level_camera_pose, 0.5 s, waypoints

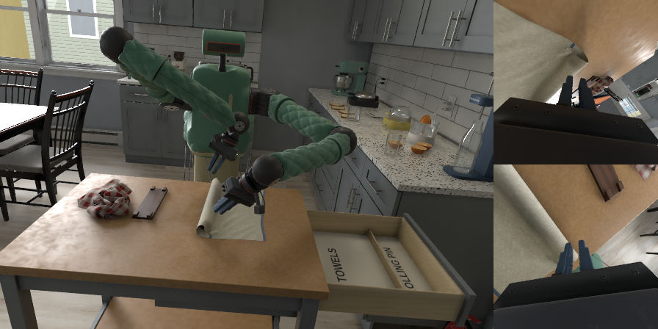R -95 516 1198, -43 90 -11, -85 -36 39, 13. L -44 522 906, -63 76 18, -74 -51 -44, 13. Base. Camera 1473, 3 37 93, 100 -8 0
R476629550457590489415464539013 L489631476437576518426449456013 B500500500

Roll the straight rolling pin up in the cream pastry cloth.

R443623533470595494432483571013 L477629506420558512461464415013 B500501500
